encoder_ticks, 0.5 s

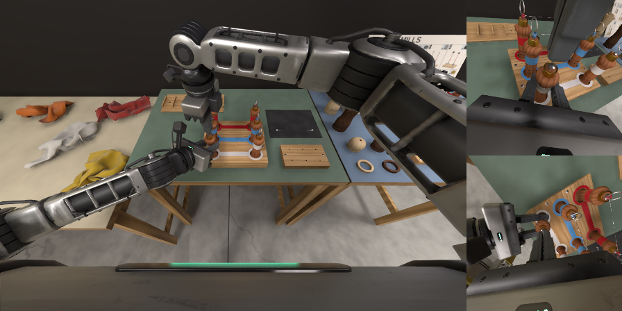R joints 87 0 -87 77 84 -92 4, 439 73 168, 4 -1 -100, 96 -29 4, 1. L joints 25 46 -61 125 -2 -47 54, 440 73 89, 76 -44 -47, -50 -87 1, 27. Torso joints 478. Base. Head 0 55. Camera 112 0 490, 58 0 -82, 0 -100 0
3037,2044,1057,2923,3004,998,2089,1,2327,2566,1353,3468,2022,1518,2657,27,478,0,0,2048,2048,2673

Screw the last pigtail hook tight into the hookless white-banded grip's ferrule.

3027,2029,1065,2894,3005,972,2781,26,2327,2566,1352,3468,2020,1516,2656,0,478,0,0,2048,2048,2673
